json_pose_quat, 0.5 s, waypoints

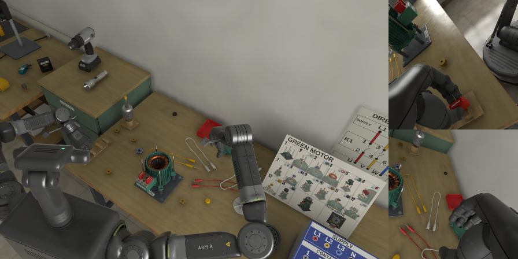R 470 -327 351, 0 0 -100, 82 57 0, 44, tips 15 17 124, 21 76 125, 4 76 125, -12 77 121, -28 79 109. L 440 307 49, 0 1 -100, 27 96 1, 9, tips 15 -34 124, 24 -59 125, 7 -57 126, -10 -40 64, -21 -39 57. Base. Camera -213 -424 1225, 64 18 -75, 32 -94 5
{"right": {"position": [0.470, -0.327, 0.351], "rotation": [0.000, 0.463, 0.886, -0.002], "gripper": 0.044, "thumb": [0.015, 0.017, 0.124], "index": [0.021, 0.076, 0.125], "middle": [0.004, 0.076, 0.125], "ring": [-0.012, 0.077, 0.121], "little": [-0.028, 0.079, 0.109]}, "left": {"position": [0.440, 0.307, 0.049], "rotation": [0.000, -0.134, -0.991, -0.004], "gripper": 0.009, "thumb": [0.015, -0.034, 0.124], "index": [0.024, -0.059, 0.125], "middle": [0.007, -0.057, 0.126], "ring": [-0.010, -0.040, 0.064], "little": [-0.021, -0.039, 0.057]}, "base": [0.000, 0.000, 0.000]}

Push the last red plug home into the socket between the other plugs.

{"right": {"position": [0.471, -0.327, 0.351], "gripper": 0.045, "thumb": [0.015, 0.016, 0.124], "middle": [0.004, 0.077, 0.125], "ring": [-0.012, 0.076, 0.121]}, "left": {"position": [0.440, 0.306, 0.050], "gripper": 0.000, "thumb": [0.016, -0.043, 0.122], "index": [0.023, -0.054, 0.124], "middle": [0.006, -0.051, 0.123], "ring": [-0.010, -0.040, 0.059], "little": [-0.021, -0.039, 0.054]}}
